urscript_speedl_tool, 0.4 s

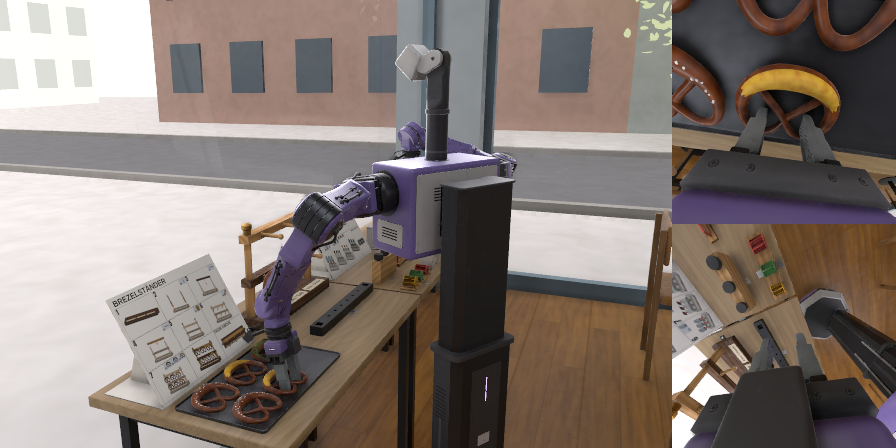R 261 419 2112, 0 100 0, 79 0 -61, 35. L -130 773 1415, 19 98 -9, 41 0 91, 47. Base. Camera 792, 0 24 97, 100 1 0

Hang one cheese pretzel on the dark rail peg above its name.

speedl(in_tool([0.000, 0.000, 0.000, 0.00, 0.00, 0.00]), a=5) # right
rq_move(161) # right
speedl(in_tool([0.000, 0.000, 0.001, 0.00, 0.00, 0.00]), a=5) # left
rq_move(144) # left
set_base([0.000, 0.000, 0.000])
